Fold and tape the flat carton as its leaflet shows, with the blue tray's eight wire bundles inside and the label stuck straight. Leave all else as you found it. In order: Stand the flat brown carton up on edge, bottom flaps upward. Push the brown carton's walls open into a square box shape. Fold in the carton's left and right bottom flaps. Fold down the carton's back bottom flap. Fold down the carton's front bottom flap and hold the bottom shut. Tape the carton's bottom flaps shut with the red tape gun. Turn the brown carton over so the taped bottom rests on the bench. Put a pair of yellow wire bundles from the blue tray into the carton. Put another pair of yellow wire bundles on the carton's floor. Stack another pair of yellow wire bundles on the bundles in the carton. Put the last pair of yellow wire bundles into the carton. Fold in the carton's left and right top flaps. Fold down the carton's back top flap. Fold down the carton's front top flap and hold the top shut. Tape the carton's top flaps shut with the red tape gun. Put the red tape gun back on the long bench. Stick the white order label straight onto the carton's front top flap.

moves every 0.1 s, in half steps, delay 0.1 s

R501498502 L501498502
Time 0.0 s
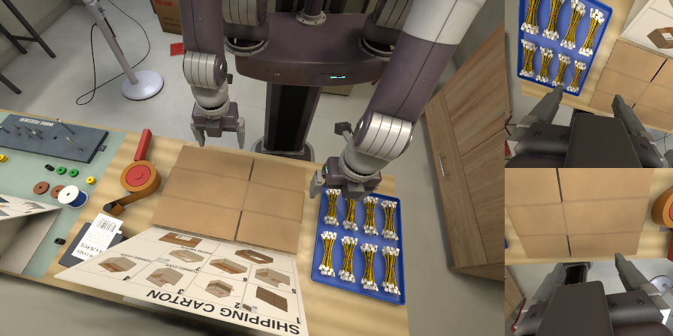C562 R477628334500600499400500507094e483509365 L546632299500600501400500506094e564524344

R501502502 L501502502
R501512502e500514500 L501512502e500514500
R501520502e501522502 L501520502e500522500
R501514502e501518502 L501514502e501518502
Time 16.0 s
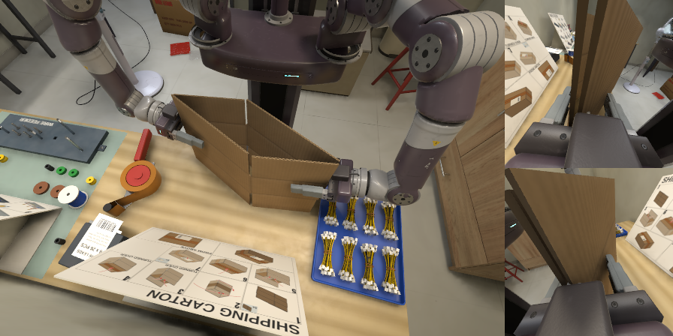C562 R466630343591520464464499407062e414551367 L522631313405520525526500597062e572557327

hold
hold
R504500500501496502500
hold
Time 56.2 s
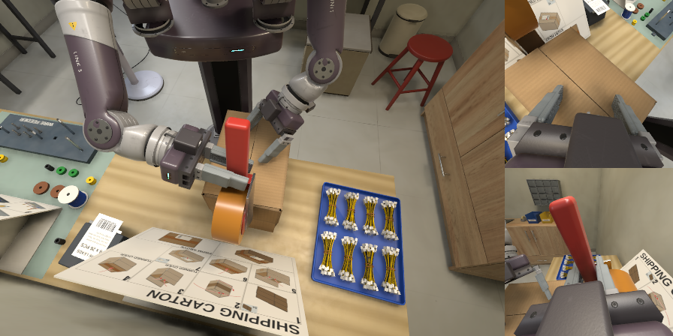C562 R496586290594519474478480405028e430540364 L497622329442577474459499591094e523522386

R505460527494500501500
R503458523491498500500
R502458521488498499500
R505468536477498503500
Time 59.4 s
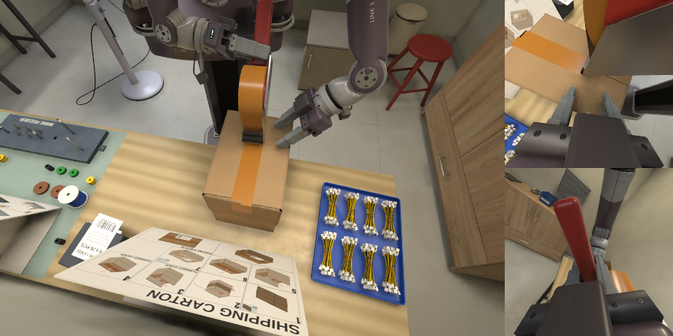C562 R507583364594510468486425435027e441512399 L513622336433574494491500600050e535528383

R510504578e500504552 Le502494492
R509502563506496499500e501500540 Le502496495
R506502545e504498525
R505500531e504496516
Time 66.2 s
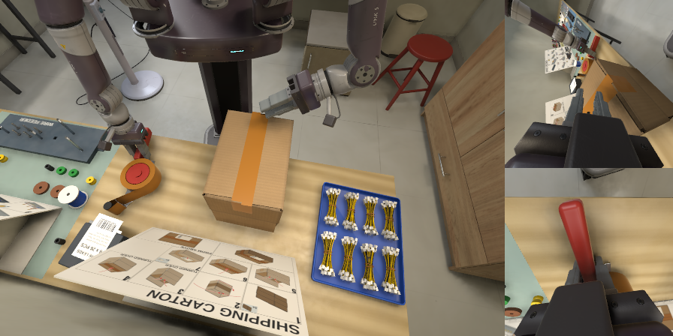C562 R402669348504598479600495498026e405547381 L503613350411545492543589514022e539527386

L494498510486510503500
L498498505496504502497
L499498503
L499498503500500500500
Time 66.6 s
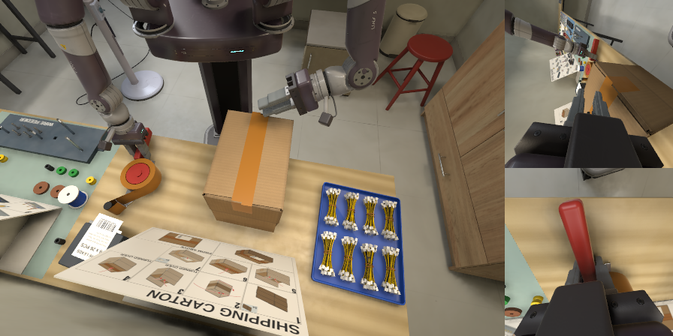C562 R402669348504598479600495497026e405547381 L502613351410542494542591503019e539528385

hold
hold
R501500502500500500524 L501500502
hold
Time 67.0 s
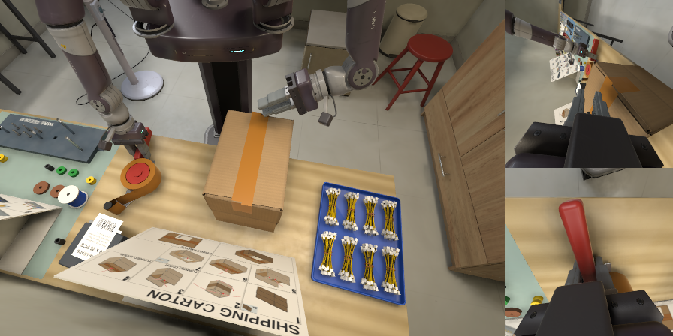C562 R402669348504598479600495498026e405547381 L502613351410542494542591503019e539528385

R501498502
hold
R501498502500500500505
R501496502
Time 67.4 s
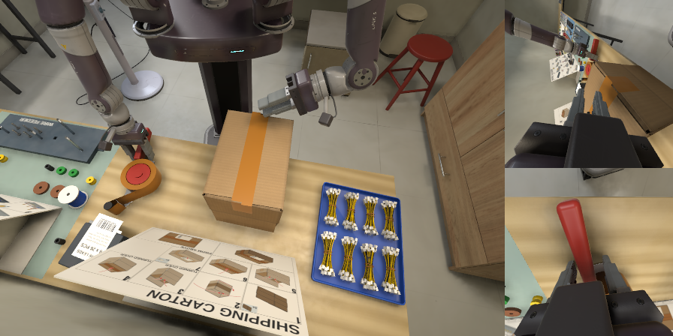C562 R402669348504598479600495497055e405547381 L502613351410542494542591503019e539528385

R499490503501500497503
R498466501500500487500
R504440500499500473495
R523422497503496455500
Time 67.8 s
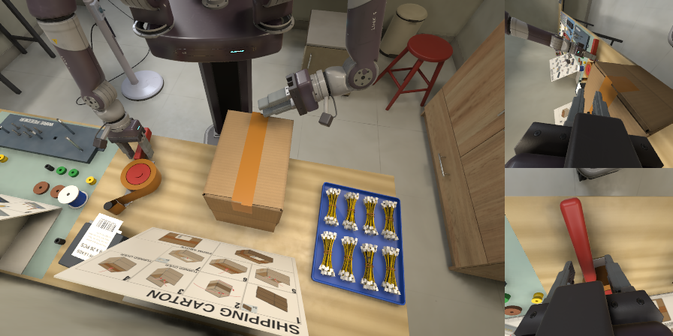C562 R402664347511597479599488498057e403544381 L502613351410542494542591503019e539528385

R543412495509492441487
R562418497514488432500
R572424496516484428488
R576422494517482425500
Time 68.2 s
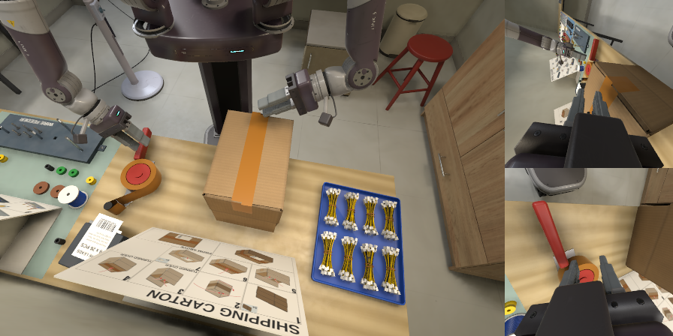C562 R413646346552584487585447502028e393534378 L502613351410542494542591503019e539528385

R575422492517482425492
R562434492514486436500
R545448494510490450500
R526468498505494470500
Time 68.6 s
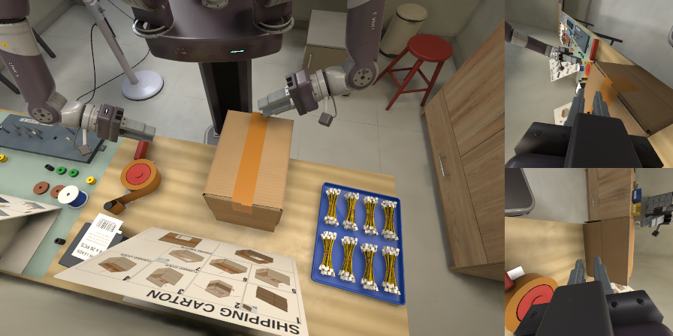C562 R427632344587550504550413503020e390542372 L502613351410542494542591503019e539528385

hold
R504496503501500497500
hold
hold
hold
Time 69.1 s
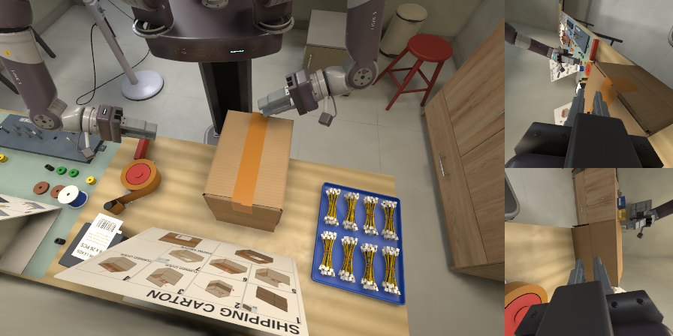C562 R430629344590542506542409502020e390545370 L502613351410542494542591503019e539528385

hold
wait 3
R501500502 B501503498
B504511493
B509523487
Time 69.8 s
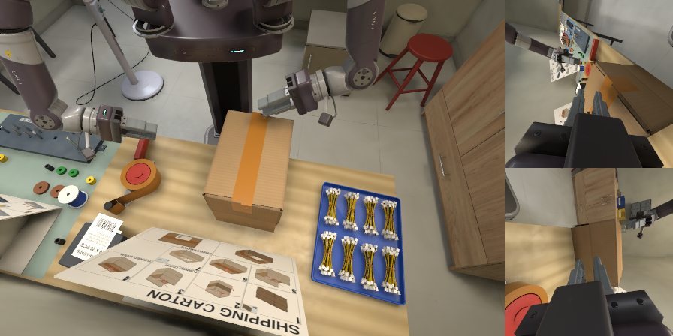C562 R430629344590542506542409502020e390545370 L502613351410543495543590503019e540528385

B514535480
B518544474
B522551469
B523555467
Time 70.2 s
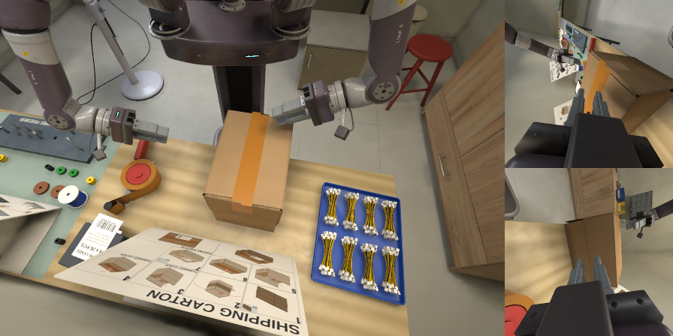C562 R440629340591542499542409499020e400545369 L513613342409542501542591500019e550529375

B524557466
B523556467
B522552469
B519546472
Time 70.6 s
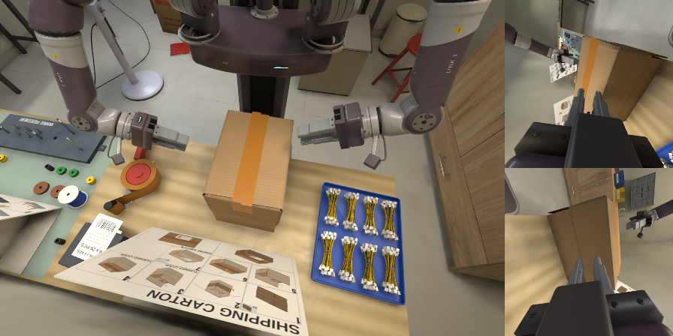C562 R454629333590542490542409495020e417545367 L526613328410542510542591496019e567528357

B515538477
R496498505 B511528483
B507516491
hold
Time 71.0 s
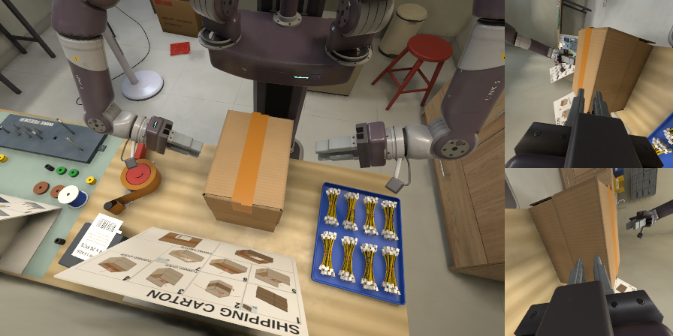C562 R462629328589543485542410492020e428545364 L534613318411542516542591493019e577528343

hold
hold
hold
hold
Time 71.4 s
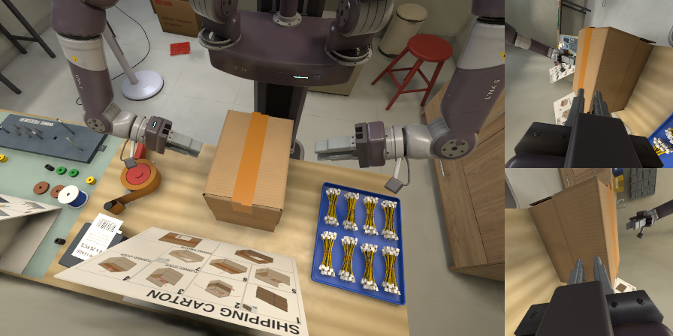C562 R461629329589542484542409492020e429545363 L533613318411543516542590493019e578528342

hold
hold
hold
R508514498498500483500 L492522502500500509500
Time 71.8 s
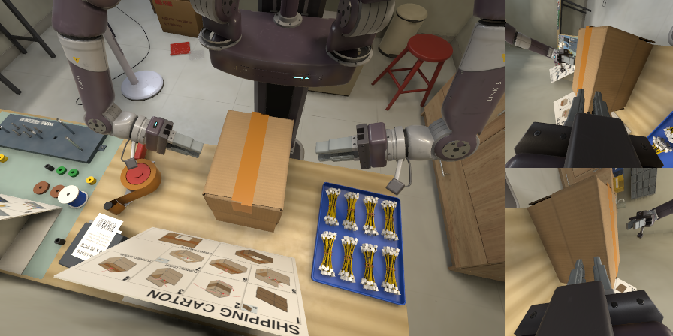C562 R462629328589542484542409492020e429545363 L534613318411542516542591493019e578528342

R520532494495500464500 L483548502504500520500
R526542489492502455500 L475570500506500528500
R526544489491502453500 L473580501506500533500
R528536492493502461500 L472584503505498536500
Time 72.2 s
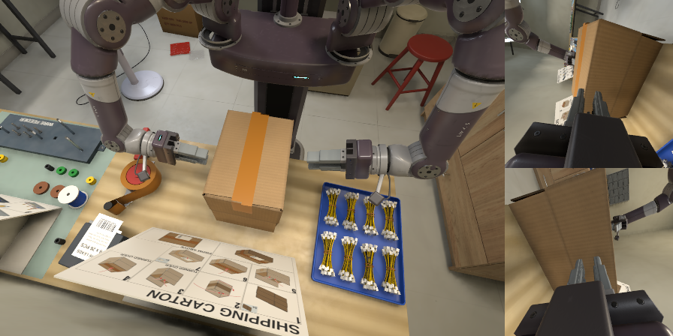C562 R466636326597517484517401496020e426561359 L530625318405526517526596496019e579542334

R528526497495502473500 L472582506504498534500
R519512501 L472562506503498528500
R510502502 L470540507504498520500
R509498500 L472518508501498511500
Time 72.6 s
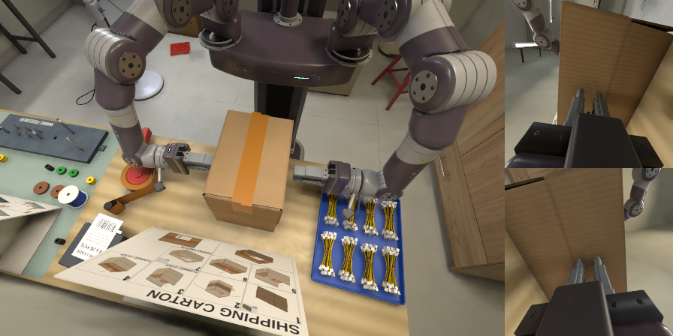C562 R471641325599500483500400499020e427578355 L523640318402503517503600500019e578570325

R513500500 L478504505
R512498501 L488498504500500500500
hold
hold
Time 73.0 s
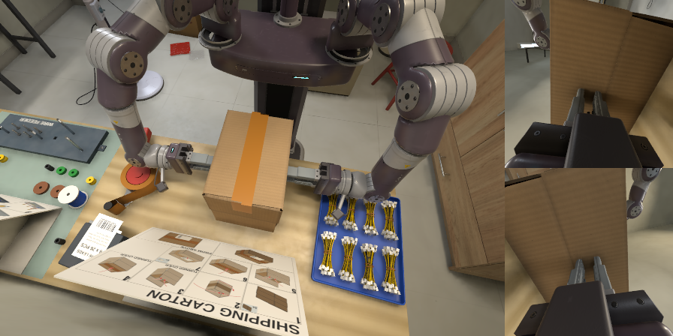C562 R472641325598501483501400499020e428578355 L519642319401500517500600500019e575575324

hold
R504498500 L496498502
R505498502 L495498503
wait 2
R507498501
hold
R505494502 L495496503
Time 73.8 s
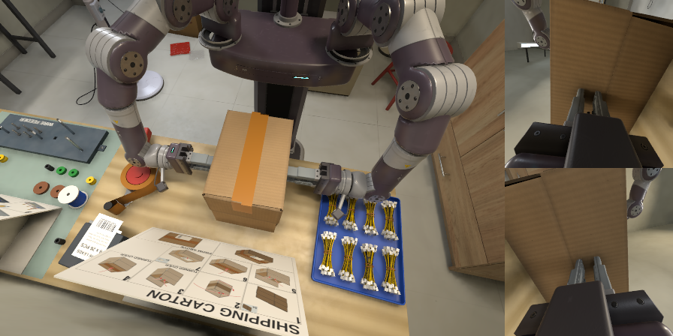C562 R473641324598501482501400499020e428577355 L519642319401500517500600500019e575575324

R505478502504498498500 L495478503504500498500
R506460503510498497500 L496460505510500497500
R506454503520500496500 L496454505520500496500
R506454503533500494500 L496454505533502494500
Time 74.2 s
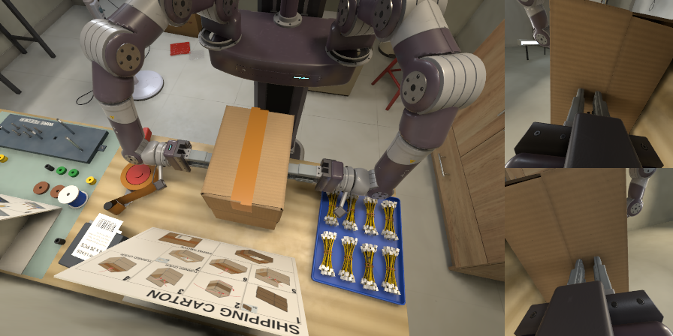C562 R472636325598501482500400494020e428573355 L519636319401500517501600506019e575570324

R506450503549498490500 L496450505550502492500
R505448504566498488500 L496450505566500488500
R505456504578498486500 L495458507578500486500
R506468506586500484500 L495470507587502485500
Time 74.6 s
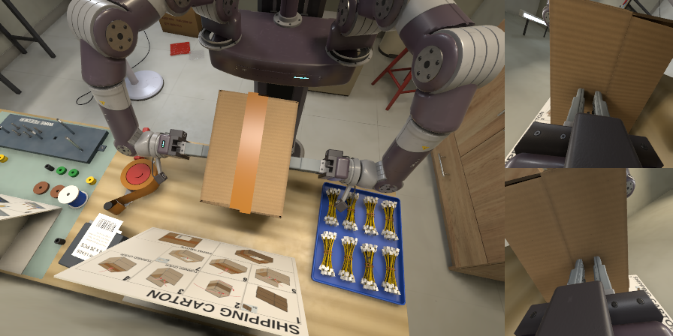C562 R472626325598501482493412454020e428564356 L519626319401501517508589546019e575560326

R506484506594500482500 L495484507595502483500
R505496504599500482500 L495498507599502482500
R505512504599500482500 L495516507599502482500
R506524506599500482500 L495526507599502482500
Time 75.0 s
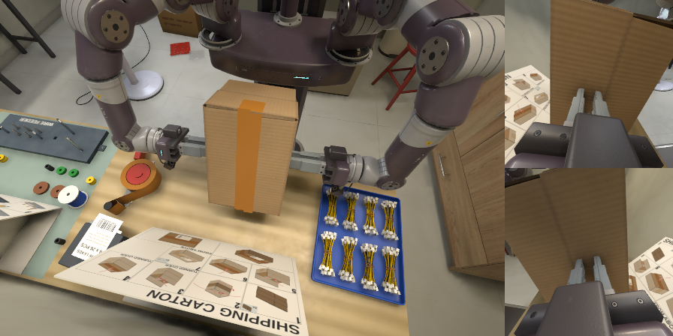C562 R472624326598501482483466408020e428560357 L519624320402500517516534592019e575557326

R506520506598500480500 L495522507598502480500
R504510507601500481500 L493514508600502479500
R504508507600500483500 L494510510599502477500
R506512506599502486500 L496514509598500475500
